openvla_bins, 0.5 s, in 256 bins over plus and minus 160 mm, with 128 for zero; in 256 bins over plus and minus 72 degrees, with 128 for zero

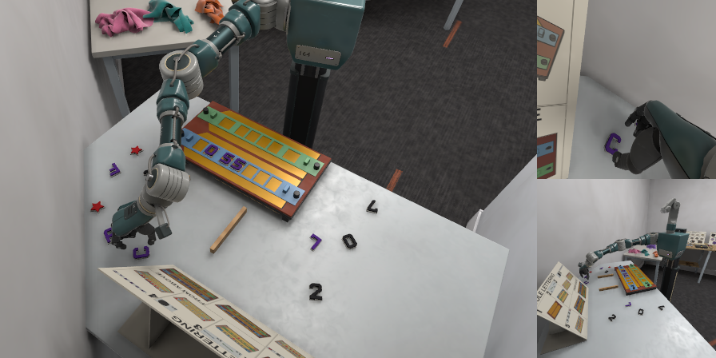R -323 157 938, -5 63 78, -97 14 -18, 32, tips 15 15 124, 15 79 125, 7 44 74, -10 40 66, -21 39 60. Base. Camera 886, 6 -60 -79

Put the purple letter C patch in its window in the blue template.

127 133 135 129 128 128 84 128 128 128 128 128 128 128 128 128 128 128 128 128 128 128 128 128 128
